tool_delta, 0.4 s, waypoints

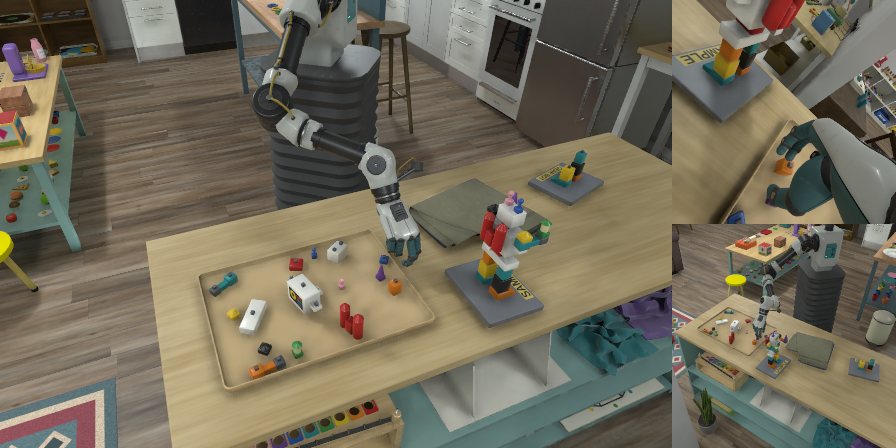R 151 745 838, -3 100 4, 49 5 -87, 39, tips 15 20 124, 24 74 125, 6 74 125, -10 40 66, -21 39 60. Base. Camera 833, 0 62 79, 100 1 0

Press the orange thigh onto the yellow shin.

R465535514494500490500t500500500i500500500m500500500r500500500l500500500 B500500500
